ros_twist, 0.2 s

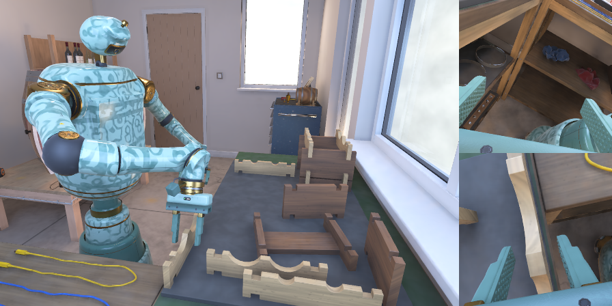R 510 -314 52, 3 -37 -93, -100 -8 0, 50. L 315 202 -10, 21 -91 -36, -93 -30 20, 110. Base. Camera 781 -895 487, -25 92 -30, 96 27 1

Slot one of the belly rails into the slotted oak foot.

right_twist: {linear: {x: -0.003, y: 0.001, z: -0.030}, angular: {x: 0.00, y: 0.00, z: 0.00}}
right_gripper: {position: 0.050}
left_twist: {linear: {x: 0.000, y: 0.000, z: 0.000}, angular: {x: 0.00, y: 0.00, z: 0.00}}
left_gripper: {position: 0.110}
cmd_vel: {linear: {x: 0.000, y: 0.000}, angular: {z: 0.00}}
